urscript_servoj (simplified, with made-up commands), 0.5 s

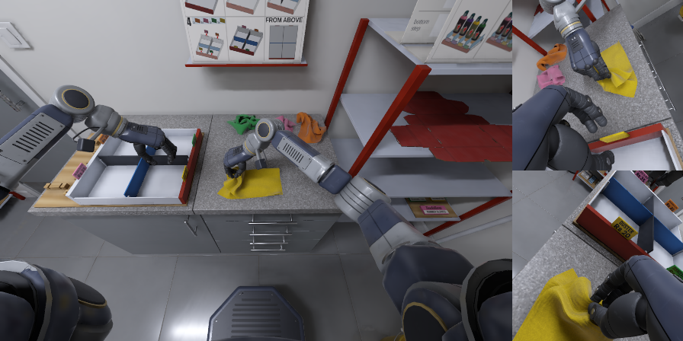R joints 6 59 -60 58 77 -70 -52, 528 75 64, 0 1 -100, 0 100 1, 0, tips 17 48 121, 17 60 126, 3 48 121, -10 43 56, -22 42 51. L joints 65 84 -83 76 116 -79 -66, 497 298 184, 0 0 -100, -26 97 0, 30, tips 15 -24 124, 24 -69 126, 6 -69 125, -10 -40 66, -21 -39 60. Torso joints 649. Base. Head 0 52. Camera 109 2 633, 61 0 -79, 0 -100 0
right: servoj([0.0977, 1.0217, -1.0516, 1.0083, 1.3434, -1.2189, -0.9131])
right: rq_move(255)
right: set_thumb([0.017, 0.048, 0.121])
right: set_index([0.017, 0.060, 0.126])
right: set_middle([0.003, 0.048, 0.121])
right: set_ring([-0.010, 0.043, 0.056])
right: set_little([-0.022, 0.042, 0.051])
left: servoj([1.1263, 1.4601, -1.4522, 1.3346, 2.0176, -1.3747, -1.1481])
left: rq_move(174)
left: set_thumb([0.015, -0.024, 0.124])
left: set_index([0.024, -0.069, 0.126])
left: set_middle([0.006, -0.069, 0.125])
left: set_ring([-0.010, -0.040, 0.066])
left: set_little([-0.021, -0.039, 0.060])
set_torso([0.649])
set_base([0.000, 0.000, 0.0000])
set_head([-0.0004, 0.9076])

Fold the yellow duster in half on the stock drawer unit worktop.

right: servoj([0.2450, 1.0282, -1.0394, 1.1121, 1.3991, -1.3096, -0.9498])
right: set_thumb([0.020, 0.073, 0.106])
right: set_index([0.020, 0.037, 0.117])
right: set_middle([0.005, 0.039, 0.116])
right: set_ring([-0.011, 0.043, 0.056])
right: set_little([-0.021, 0.041, 0.052])
left: servoj([1.1259, 1.4565, -1.4548, 1.3333, 2.0156, -1.3730, -1.1510])
left: rq_move(175)
left: set_index([0.024, -0.070, 0.126])
left: set_middle([0.006, -0.068, 0.125])
left: set_little([-0.021, -0.040, 0.060])
set_torso([0.650])
set_base([0.000, 0.000, -0.0001])
